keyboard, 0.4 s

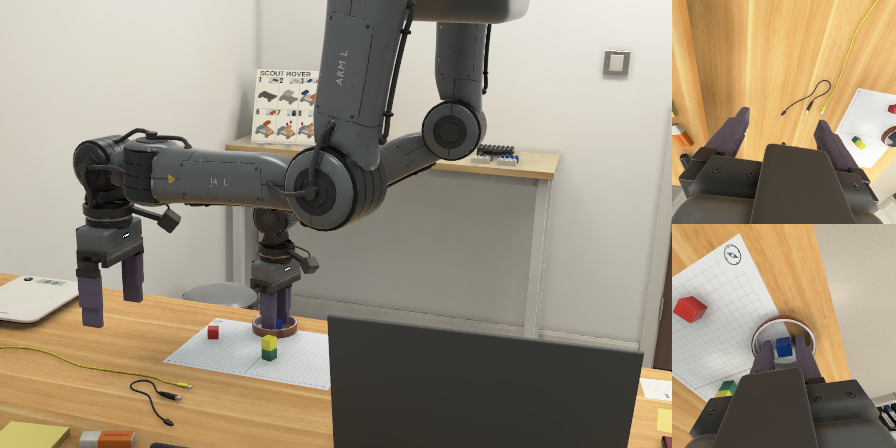R -99 610 1481, 0 100 0, 53 0 85, 32. L -308 448 1131, 0 100 0, 31 0 95, 94. Base. Camera 629, 1 27 96, 100 -2 0

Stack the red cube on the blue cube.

R> r6 z4
